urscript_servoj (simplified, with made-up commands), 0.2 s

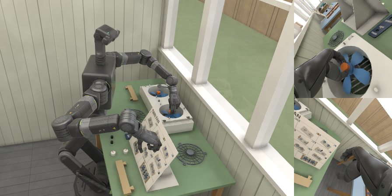R joints 88 111 -68 104 109 -74 -21, 290 -549 1148, 0 0 -100, 97 25 0, 47, tips 15 16 124, 24 77 126, 6 77 125, -10 40 66, -22 39 59. L joints 80 42 -98 88 108 -44 -44, 484 123 900, 0 1 -100, -21 98 0, 24, tips 16 -28 124, 23 -67 125, 6 -66 125, -10 -42 57, -22 -42 51. Torso joints 351. Base. Camera 229 -1436 2006, 4 84 -54, 100 0 6
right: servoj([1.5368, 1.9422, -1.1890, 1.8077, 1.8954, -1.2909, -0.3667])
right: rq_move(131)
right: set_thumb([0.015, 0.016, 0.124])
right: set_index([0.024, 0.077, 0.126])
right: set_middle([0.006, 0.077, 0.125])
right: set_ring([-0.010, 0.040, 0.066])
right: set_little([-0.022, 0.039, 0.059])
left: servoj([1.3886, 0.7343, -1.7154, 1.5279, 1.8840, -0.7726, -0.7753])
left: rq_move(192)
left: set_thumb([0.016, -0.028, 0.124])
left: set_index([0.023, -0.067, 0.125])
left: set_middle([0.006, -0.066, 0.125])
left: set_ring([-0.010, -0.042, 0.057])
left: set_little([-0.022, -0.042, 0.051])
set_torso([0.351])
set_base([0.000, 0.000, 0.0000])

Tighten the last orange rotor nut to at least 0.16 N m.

right: rq_move(130)
right: set_ring([-0.010, 0.040, 0.065])
right: set_little([-0.021, 0.039, 0.059])
left: servoj([1.3360, 0.6250, -1.6079, 1.3079, 2.0599, -1.0958, -1.3022])
left: rq_move(232)
left: set_thumb([0.016, -0.042, 0.120])
left: set_index([0.022, -0.058, 0.123])
left: set_middle([0.006, -0.059, 0.123])
left: set_ring([-0.010, -0.043, 0.056])
left: set_little([-0.021, -0.041, 0.051])
set_base([0.000, 0.000, -0.0001])
